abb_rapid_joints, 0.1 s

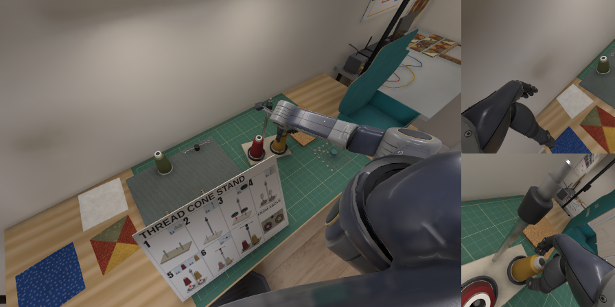R joints 65 67 -103 79 30 -71 92, 520 -444 107, -1 0 -100, 50 -86 0, 56, tips 15 11 124, 24 82 126, 6 82 125, -10 41 63, -21 39 58. L joints 80 69 -55 109 67 -93 14, 443 380 370, 0 0 -100, -100 0 0, 96, tips 15 12 123, 21 -106 124, 4 -106 125, -13 -107 122, -28 -104 102. Torso joints 745. Base. Head -23 54. Camera 100 -28 736, 54 -23 -81, -39 -92 0
T_ROB_R: MoveAbsJ [64.6,67.1,-103.1,78.6,30.5,-70.8,91.7], vmax, fine, tool0;
T_ROB_R: g_MoveTo 55.8;
T_ROB_R: Set_thumb [15.0,11.3,124.3];
T_ROB_R: Set_index [24.1,82.2,125.8];
T_ROB_R: Set_middle [6.4,82.0,125.5];
T_ROB_R: Set_ring [-9.9,40.7,63.2];
T_ROB_R: Set_little [-21.2,39.0,58.2];
T_ROB_L: MoveAbsJ [79.9,69.4,-55.0,108.6,67.4,-92.8,14.0], vmax, fine, tool0;
T_ROB_L: g_MoveTo 96.0;
T_ROB_L: Set_thumb [15.1,12.0,123.1];
T_ROB_L: Set_index [21.1,-105.7,124.2];
T_ROB_L: Set_middle [4.0,-106.2,125.3];
T_ROB_L: Set_ring [-12.5,-106.9,121.5];
T_ROB_L: Set_little [-28.1,-104.4,102.2];
Set_torso [745.0];
Set_base [0.0,0.0,0.0];
Set_head [-22.9,54.3];

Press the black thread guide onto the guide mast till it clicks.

T_ROB_R: MoveAbsJ [64.8,67.7,-102.6,79.6,30.9,-71.7,91.4], vmax, fine, tool0;
T_ROB_R: g_MoveTo 56.4;
T_ROB_R: Set_thumb [15.2,11.1,124.4];
T_ROB_R: Set_index [24.1,82.1,125.8];
T_ROB_R: Set_middle [6.5,82.1,125.5];
T_ROB_R: Set_ring [-10.0,41.2,65.0];
T_ROB_R: Set_little [-21.2,39.0,59.7];
Set_base [-0.1,-0.1,0.0];
Set_head [-22.7,54.2];
